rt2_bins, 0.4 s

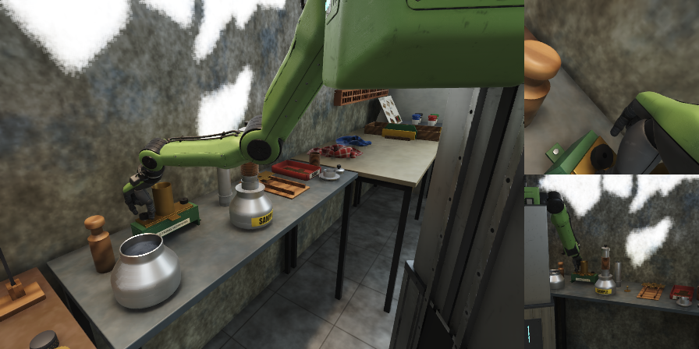R 592 -373 102, -4 -10 -99, 93 -38 0, 34, tips 15 13 124, 15 80 126, 6 44 74, -10 41 66. Base. Camera 179 321 480, 7 -94 -34, -100 -7 -2

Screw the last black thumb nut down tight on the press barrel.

0 140 137 129 132 128 131 194 128 128 128 128 128 128 128 128 128 128 128 128 128 128 128
